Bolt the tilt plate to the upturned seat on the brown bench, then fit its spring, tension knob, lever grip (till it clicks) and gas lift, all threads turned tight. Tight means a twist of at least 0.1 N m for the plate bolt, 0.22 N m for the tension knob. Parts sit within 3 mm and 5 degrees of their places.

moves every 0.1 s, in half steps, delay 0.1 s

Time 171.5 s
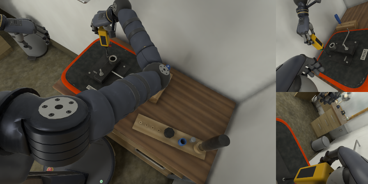C564 R467662402503596527402498519035t513522624i523572625m506573625r490543556l478542551e522622316 L399654372510599504407510464061t515491625i521415626m504415625r488414622l473412609e314644323

R502520500
R502520500
R502520498
hold
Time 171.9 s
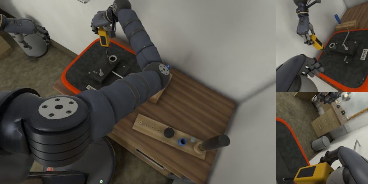C564 R467663402503596526402498519035t513522624i523572625m506573625r490543556l478542551e521622316 L399654372510599504407510464061t515491625i521415626m504415625r488414622l473412609e314644323

R504520498t508537487i498481495
hold
hold
hold
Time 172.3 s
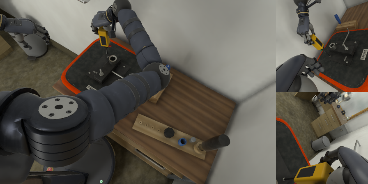C564 R467663402504596526402498519035t514522624i523572625m506573625r490543556l478542551e521622316 L399654372510599504407510464061t515491625i521415626m504415625r488414622l473412609e314644323

R502520498
hold
hold
R504518500
